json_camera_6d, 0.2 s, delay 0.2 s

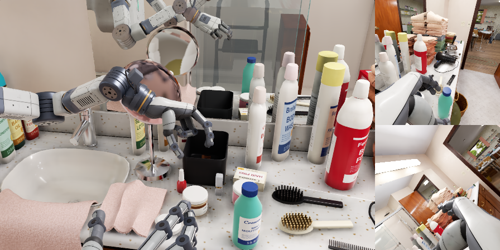R -59 111 461, 20 -53 83, 94 -13 -31, 96, tips 15 -12 123, 21 106 124, 4 106 125, -13 107 122, -28 104 102. L 14 48 832, 39 91 -11, -87 34 -35, 57, tips 15 -11 124, 24 -83 125, 7 -83 125, -10 -40 66, -21 -39 60. Camera 716, 0 -87 -49
{"right": {"position": [-0.059, 0.111, 0.461], "rotation": [-0.268, -0.841, -0.470, 0.943, -0.129, -0.307], "gripper": 0.096, "thumb": [0.015, -0.012, 0.123], "index": [0.021, 0.106, 0.124], "middle": [0.004, 0.106, 0.125], "ring": [-0.013, 0.107, 0.122], "little": [-0.028, 0.104, 0.102]}, "left": {"position": [0.014, 0.048, 0.832], "rotation": [0.285, -0.231, -0.930, -0.874, 0.336, -0.351], "gripper": 0.057, "thumb": [0.015, -0.011, 0.124], "index": [0.024, -0.083, 0.125], "middle": [0.007, -0.083, 0.125], "ring": [-0.010, -0.040, 0.066], "little": [-0.021, -0.039, 0.060]}}

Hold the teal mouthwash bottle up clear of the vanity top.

{"right": {"position": [-0.059, 0.111, 0.461], "rotation": [-0.268, -0.840, -0.471, 0.943, -0.129, -0.306], "gripper": 0.096, "thumb": [0.015, -0.012, 0.123], "index": [0.021, 0.106, 0.124], "middle": [0.004, 0.106, 0.125], "ring": [-0.013, 0.107, 0.122], "little": [-0.028, 0.104, 0.102]}, "left": {"position": [0.079, 0.075, 0.834], "rotation": [0.225, 0.037, -0.974, -0.941, 0.267, -0.207], "gripper": 0.058, "thumb": [0.015, -0.010, 0.124], "index": [0.024, -0.083, 0.125], "middle": [0.007, -0.083, 0.125], "ring": [-0.010, -0.041, 0.066], "little": [-0.021, -0.039, 0.060]}}
